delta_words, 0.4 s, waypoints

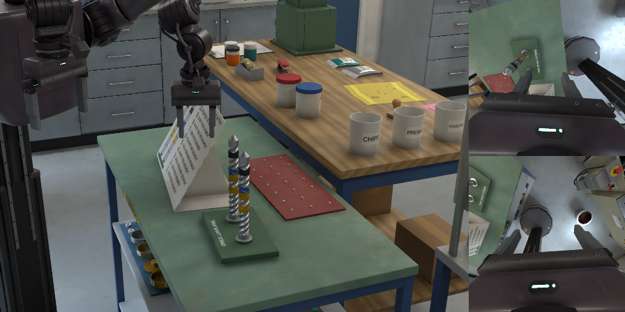R -343 457 1252, 0 100 0, -58 0 -82, 110. L -88 584 1478, 0 100 0, -100 0 -5, 60. Base. Camera 924, 0 40 92, 100 0 0

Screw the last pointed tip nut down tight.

done
